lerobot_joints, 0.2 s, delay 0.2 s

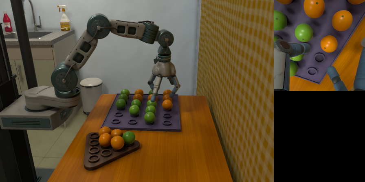R joints 16 -30 30 80 3 71 32, 648 49 106, -1 -2 -100, 93 -36 -1, 58, tips 0 -39 157, 124 0 138, 0 38 157, -124 0 138. Torso joints 463. Base. Camera 650 -1096 580, -10 92 -37, 99 10 -3
{"j1.pos": 16.2, "j2.pos": -29.7, "j3.pos": 30.1, "j4.pos": 80.4, "j5.pos": 2.9, "j6.pos": 70.6, "j7.pos": 32.2, "grip.pos": 36, "thumb_x.pos": 0.0, "thumb_y.pos": -38.8, "thumb_z.pos": 157.3, "index_x.pos": 124.0, "index_y.pos": 0.0, "index_z.pos": 138.2, "middle_x.pos": 0.0, "middle_y.pos": 38.3, "middle_z.pos": 157.2, "ring_x.pos": -123.8, "ring_y.pos": 0.0, "ring_z.pos": 138.1, "t1.pos": 463.3, "forward.pos": 0.0, "left.pos": 0.0, "turn_left.pos": 0.0}

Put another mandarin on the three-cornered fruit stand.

{"j1.pos": 13.4, "j2.pos": -27.2, "j3.pos": 34.7, "j4.pos": 76.3, "j5.pos": -0.2, "j6.pos": 68.9, "j7.pos": 39.3, "grip.pos": 36, "thumb_x.pos": 0.0, "thumb_y.pos": -38.8, "thumb_z.pos": 157.2, "index_x.pos": 123.9, "index_y.pos": 0.0, "index_z.pos": 138.5, "middle_x.pos": 0.0, "middle_y.pos": 38.4, "middle_z.pos": 157.1, "ring_x.pos": -123.8, "ring_y.pos": 0.0, "ring_z.pos": 138.1, "t1.pos": 463.4, "forward.pos": 0.0, "left.pos": 0.0, "turn_left.pos": 0.0}
